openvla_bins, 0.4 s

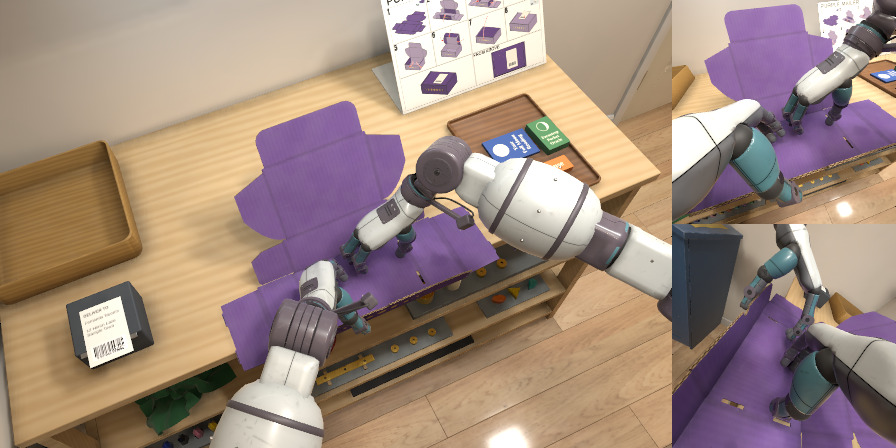R 90 66 1123, 4 53 85, -95 29 -14, 61, tips 21 17 153, 30 98 155, 6 98 154. L 25 142 1044, 45 38 81, 40 72 -56, 92, tips 21 -1 153, 30 -114 155, 6 -113 155. Base. Camera 1808, -5 -54 -84

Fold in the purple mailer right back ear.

128 128 128 128 128 128 126 128 128 128 128 128 128 128 128 128 126 134 136 97 157 106 193 128 127 128 128 128 128 128 128 128 128 128 128
